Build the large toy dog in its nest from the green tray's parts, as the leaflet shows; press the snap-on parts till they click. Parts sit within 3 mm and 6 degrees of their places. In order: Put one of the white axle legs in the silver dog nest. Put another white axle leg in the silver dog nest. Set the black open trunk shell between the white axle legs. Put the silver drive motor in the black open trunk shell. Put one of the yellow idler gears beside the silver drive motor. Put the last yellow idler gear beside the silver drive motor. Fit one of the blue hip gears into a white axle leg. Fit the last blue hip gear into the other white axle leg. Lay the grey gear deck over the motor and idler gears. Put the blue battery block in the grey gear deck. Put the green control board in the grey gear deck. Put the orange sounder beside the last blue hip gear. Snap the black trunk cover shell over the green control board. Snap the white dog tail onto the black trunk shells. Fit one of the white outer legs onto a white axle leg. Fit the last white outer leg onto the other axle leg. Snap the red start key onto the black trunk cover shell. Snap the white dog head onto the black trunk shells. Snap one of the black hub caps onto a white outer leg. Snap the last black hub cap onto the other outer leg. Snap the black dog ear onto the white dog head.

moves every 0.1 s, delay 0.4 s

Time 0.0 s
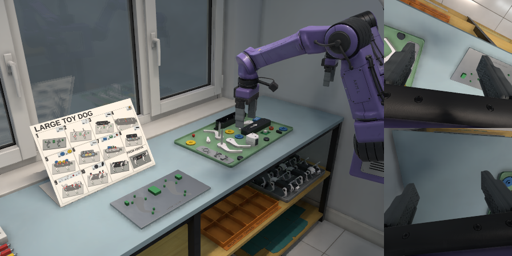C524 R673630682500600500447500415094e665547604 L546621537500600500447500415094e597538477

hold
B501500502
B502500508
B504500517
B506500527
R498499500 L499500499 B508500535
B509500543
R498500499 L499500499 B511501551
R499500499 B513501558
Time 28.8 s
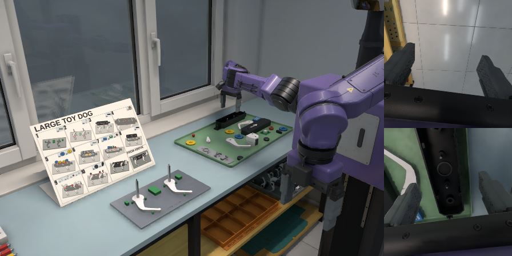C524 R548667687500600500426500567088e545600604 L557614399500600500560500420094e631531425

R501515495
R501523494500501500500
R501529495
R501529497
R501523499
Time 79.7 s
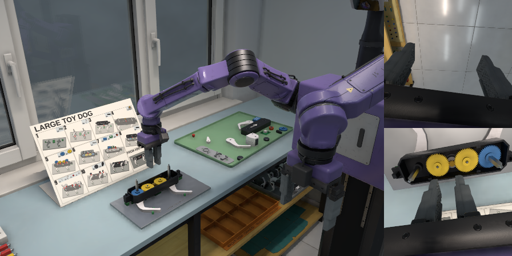C524 R465656525500600499429499429024e534563498 L557614399500600500560500420094e631531425

R563500565501499499524e500482522
R563501564e496484526
R563501564e493486531
R563501564e490488536
R564500564501499499500e489490542
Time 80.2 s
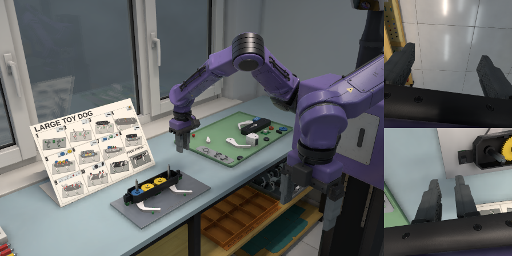C524 R491656552499600499430499429024e539552503 L557614399500600500560500420094e631530425

R565500563e488492547
R565500563e487494552
R565500563501499500500e488498557
R565500563e490501562
R566501562e494504565
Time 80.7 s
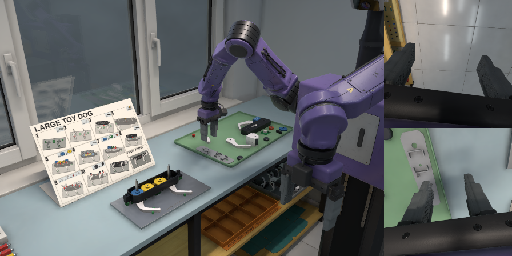C524 R517656579499600499431499428048e536545518 L557614399500600501560500420094e631530425

R567500562e498507567
R567500562501499499500e502511569
R568500562e507515569
R568500561e507522567
R569500561e501537564
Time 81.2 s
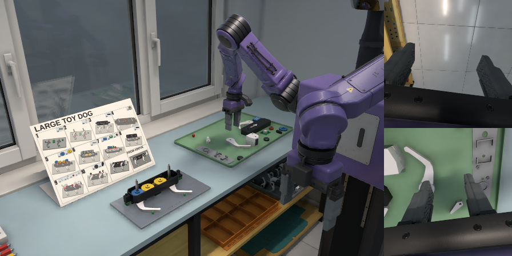C524 R545656605499600499431498427048e532543542 L557614399500600501560500420094e631530425

R569500560e496553563
R569500560e497568563
R569503560502499499500e504581563
R569508560e516593561
R567520557502498499500e529601556
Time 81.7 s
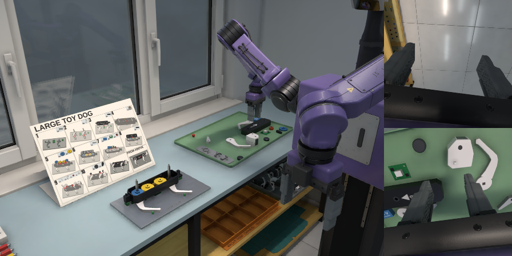C524 R573656630499600499432498427048e535551572 L557614399500600501560500420094e631530425

R561533551501498499500e542597545
R548541538e544572533
R534542526e536544519
R519532514
R509520507
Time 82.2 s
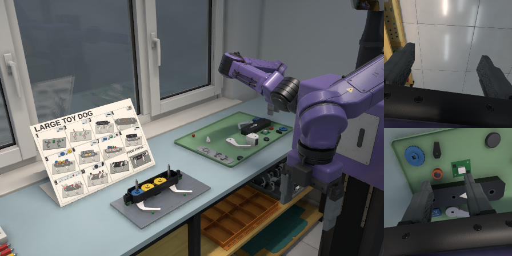C524 R601660654499600499433499426048e538585598 L557614399500600501560500420094e631531425

hold
hold
R500501501
hold
hold
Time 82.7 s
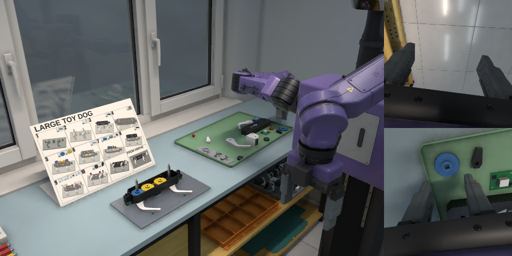C524 R612674663500600499433499426048e551605607 L557614399500600500560500420094e631530425

hold
R503503496500498500479
R505507493500497500500
R508515490500495500500
R508520490500495500500
R506520493
R503515496
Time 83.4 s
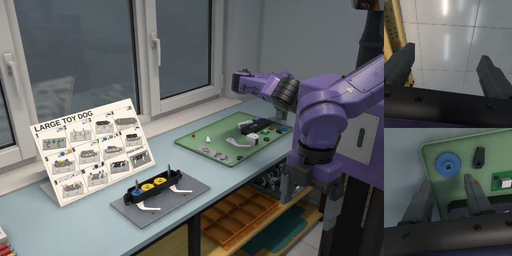C524 R612675663500600500434500425048e552605607 L557614399500600500560500420094e631530425

hold
hold
hold
R500500500500500500473
hold
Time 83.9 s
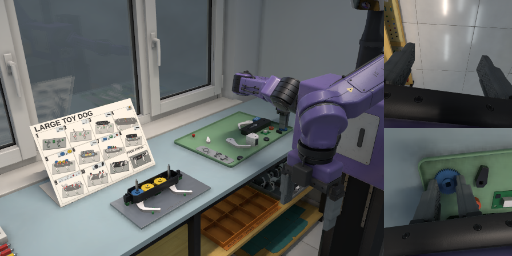C524 R615682660500600500438500422027e553607607 L557614399500600500560500420094e631530425

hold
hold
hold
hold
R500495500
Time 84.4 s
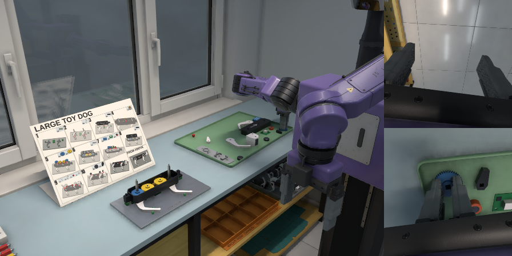C524 R615682659500600500438500422017e553607607 L557614399500600500560500420094e631530425

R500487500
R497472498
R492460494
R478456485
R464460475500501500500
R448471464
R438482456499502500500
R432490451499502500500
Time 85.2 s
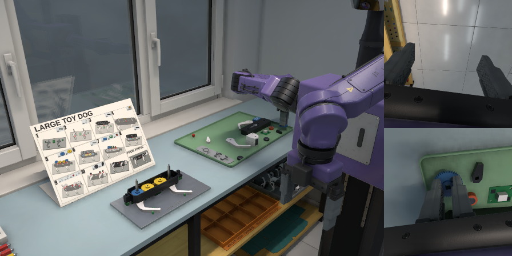C524 R614675659500600500438500422017e550604606 L557614399500600500560500420094e631530425

R431493448499502500500
R431494447
R432494446498502500500
R432494445
R433494445499502501500
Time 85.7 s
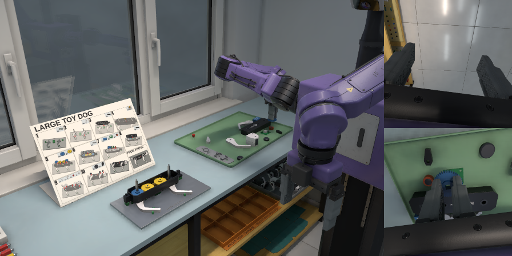C524 R593663645500600501436501423017e532584592 L557614399500600500560500420094e631530425

R434494444499502501500
R435494443e497478418
R435494442499502500500e504482417
R436494441499502500500e511486419
R437494441e519488423
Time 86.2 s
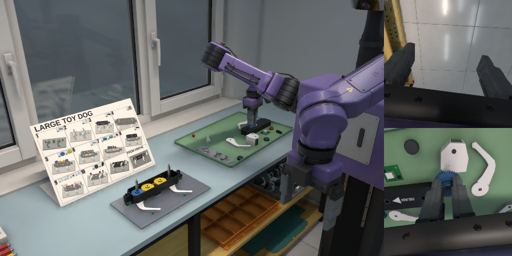C524 R564660622500600501434501425017e519568563 L557614399500600500560500420094e631530425

R438494440499502500500e525490429
R438494439499502501500e529493435
R438494439499502501500e531495443
R439494438499502501500e531497450
R439494437499502500500e530499457
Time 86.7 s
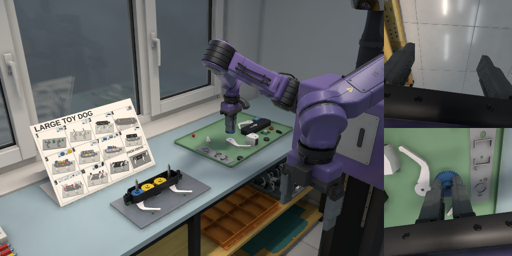C524 R537658598500600501432501427017e520560528 L557614399500600500560500420094e631530425

R440493436499502500500e527501464
R441493435499502501500e524503471
R442494434499502501500e520501479
R443495434499502501500e515492493
R445495436499502501500e509487504
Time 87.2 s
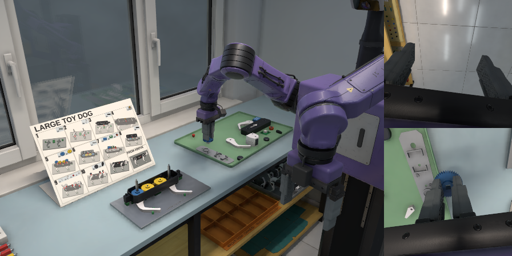C524 R511656573500600501430501429017e533559503 L557614399500600500560500420094e631530425

R448496440499502501500e503488508
R459500451e498496505
R470505464
R483509479500501501500
R492511490
